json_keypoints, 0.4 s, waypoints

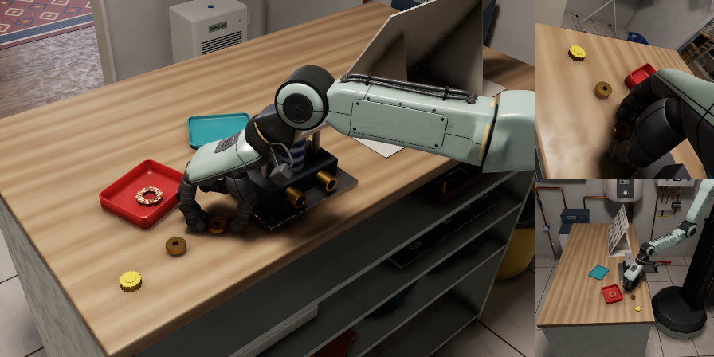R 647 186 19, 0 0 -100, 92 39 0, 37, tips 19 28 148, 31 84 150, 8 84 150, -13 48 80. Camera 208 685 628, 45 -64 -62, -81 -58 2
{"arm": {"points": [647.1, 186.2, 138.8, 620.8, 174.8, 18.8, 673.1, 197.1, 18.7], "thumb": [19.5, 28.2, 148.2], "index": [30.7, 83.9, 149.8], "middle": [8.3, 84.4, 149.6], "ring": [-13.4, 48.2, 79.7]}}

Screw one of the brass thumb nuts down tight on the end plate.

{"arm": {"points": [647.1, 186.3, 139.0, 634.2, 180.5, 19.0, 659.8, 191.4, 19.0], "thumb": [19.6, 35.5, 148.2], "index": [30.8, 73.0, 150.0], "middle": [8.3, 72.8, 149.8], "ring": [-13.4, 47.5, 79.5]}}
